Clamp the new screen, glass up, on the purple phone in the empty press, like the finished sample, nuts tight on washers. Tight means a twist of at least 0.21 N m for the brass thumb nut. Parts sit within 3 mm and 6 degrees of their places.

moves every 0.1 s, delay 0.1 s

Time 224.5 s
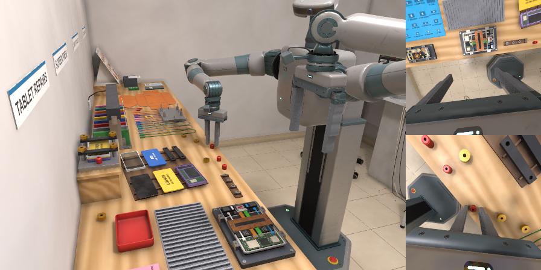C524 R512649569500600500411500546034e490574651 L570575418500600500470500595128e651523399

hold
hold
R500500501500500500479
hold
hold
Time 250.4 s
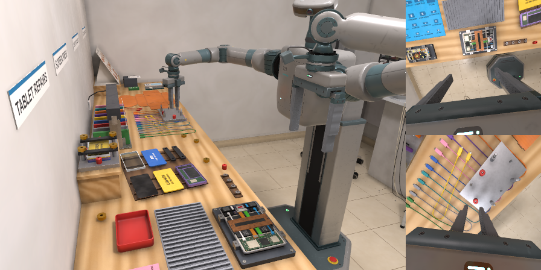C524 R459631660500600500565500576033e532560703 L570575419500600500470500595128e651523399

R531490434500476499500e481497488
R532496431500476500500e477498485
R532498431499476500500e472497481
R533500430499476499500
R533499431499476499500
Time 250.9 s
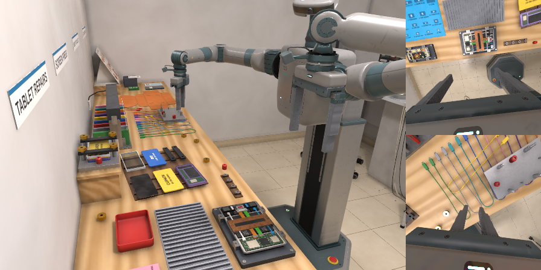C524 R470624635500600501539499592033e525559698 L570575418500600500470500595128e651522399

R533499431499476499500
R533499431499475499500
R533500431499475499500
R532500430500476500500e455499452
R532499430499476500500
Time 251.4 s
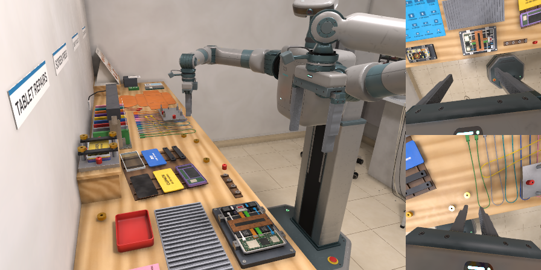C524 R483624608500600500506500600033e511559686 L570575418500600500470500595128e651523399

R532499430499476500500
R533499431499476499500
R533499431499476500500
R533499431500476500500e462499427
R532499431500475500500
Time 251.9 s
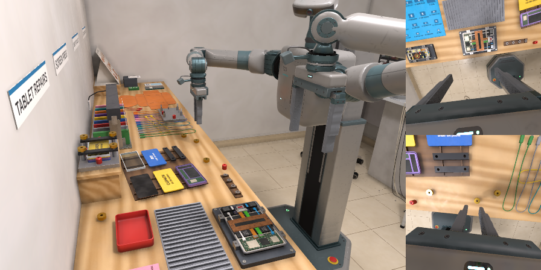C524 R497624578500600500470500595033e494559662 L570575418500600500470500595128e651523399

R532499431499475500500
R532499431499476499500
R532499431499476499500
R533499432499476500500
R532502432499476500500e492502418
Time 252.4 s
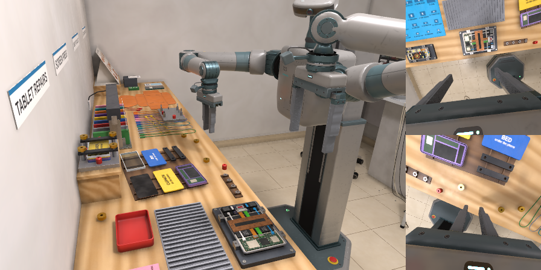C524 R508624553500600501443500582033e483559630 L570575418500600500470500595128e651523399

R532506434499476500500e497504421
R528514440499478500500e501509430
R524523451499480500500e505516440
R518530464499483500500e505520458
R512532478499487500500
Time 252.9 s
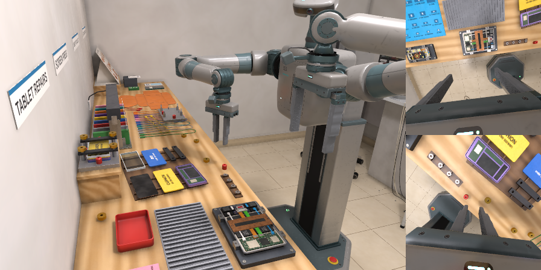C524 R521628525500600501418500558033e482562600 L570576418500600500470500595128e651522399

R506529489499491500500
R503523496499494500500
R501516499
hold
R501504500
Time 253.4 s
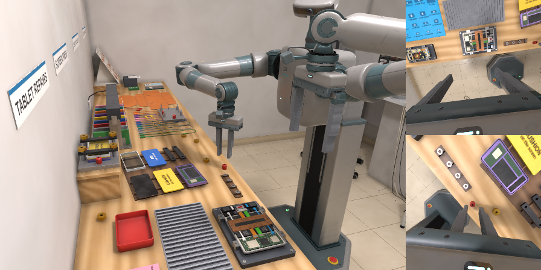C524 R524639519500600500411500546033e483569593 L570575418500600500470500595128e651522399

hold
R501500501
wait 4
R500499502
hold
hold
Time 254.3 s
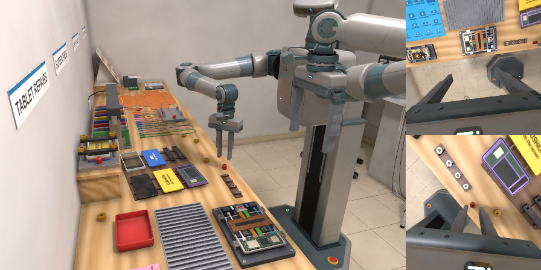C524 R524640519500600500411500546033e483570594 L570575418500600500470500595128e651522399

hold
hold
R501504500
R501509500
R501517499
R500522499
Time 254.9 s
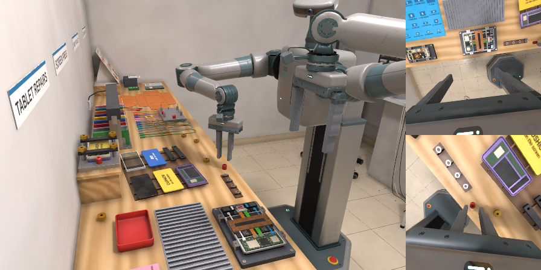C524 R524642519500600500411500546033e483570594 L570575418500600500470500595128e651522399

R500523499
R501521500
R500515500
R501511501
hold
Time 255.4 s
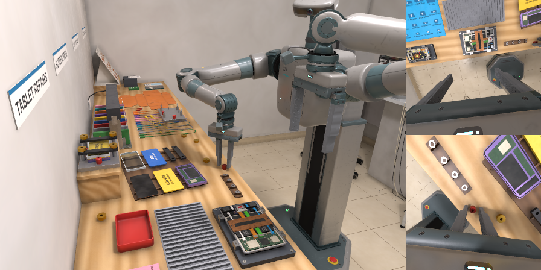C524 R524650518500600500411500546033e484576593 L570575418500600500470500595128e651522399

hold
hold
R501500501500500500479
hold
hold
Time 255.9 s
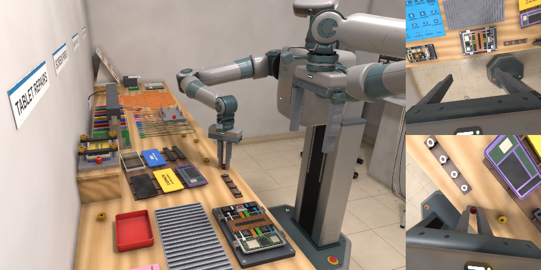C524 R524651518500600500411500546019e484577593 L570575418500600500470500595128e651522399

hold
R500499501500500500492
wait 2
R500493501
R500485501500502500500
R500471503500505500500
R498459507500508500500
R494450517500514500500
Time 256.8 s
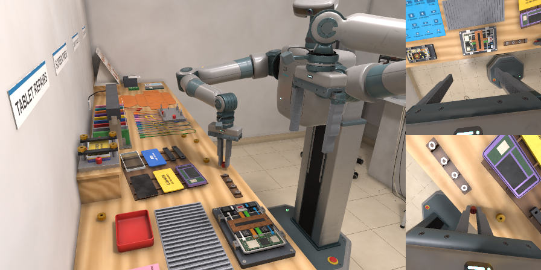C524 R524647518500600500412500548019e484574593 L570575418500600500470500595128e651522399

R489446529500519500500
R485452542500522500500
R480461553500524500500
R477472560501525500500
R475481565501525500500
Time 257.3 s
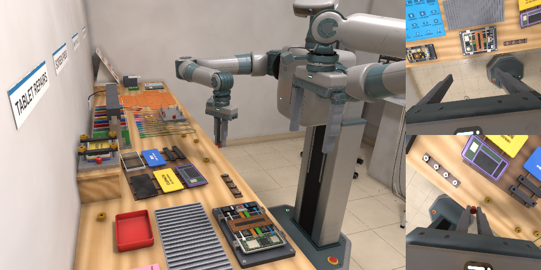C524 R519629530500600500426500567019e481563606 L570575418500600500470500595128e651522399

R474489567501525500500
R474494568501525500500
R474498568501525500500e517495579
R474499568500525500500
R474499568500524500500
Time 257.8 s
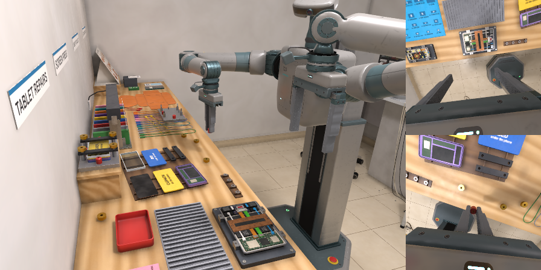C524 R508624555500600500453500588019e484560636 L570575418500600500470500595128e651523399

R474499568500525500500
R474499568501525500500
R473500568501525500500
R473499568501525500500e541496563
R473499568501525501500
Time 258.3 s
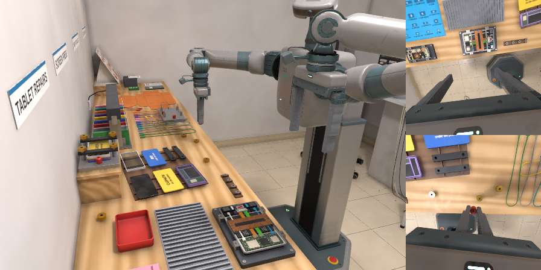C524 R498624579501600500482501598019e496560666 L570575418500600500470500595128e651523399

R474499568501525501500
R474500568501525501500
R474500568500524500500
R473500568500524500500
R474499566500524500500
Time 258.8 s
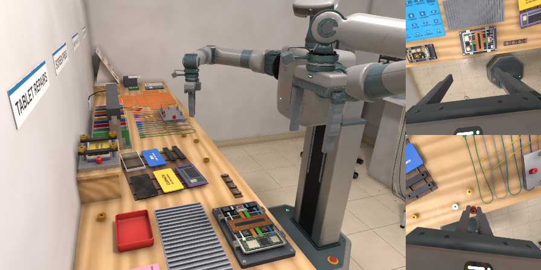C524 R486624608501600500520500598019e513559688 L570575418500600500470500595128e651523399

R476499562501523501500
R481499551501519501500
R486499538501514501500
R492499523
hold
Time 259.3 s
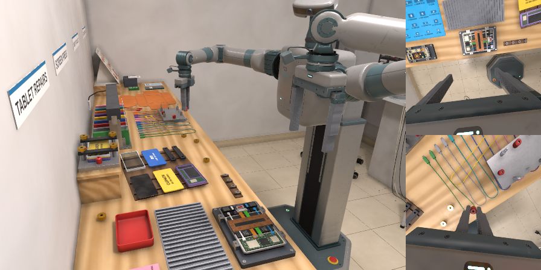C524 R477624630501600500547500588019e526559699 L570575418500600500470500595128e651523399

hold
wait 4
R501499499
hold
hold
hold
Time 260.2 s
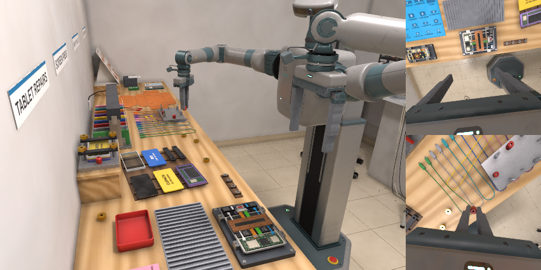C524 R475624633500600500549500587019e527559700 L570575418500600500470500595128e651523399

hold
R498499507500503500500
R494500515500506500500
R488500531500512500500
R483499544500516500500
R478499556500520500500
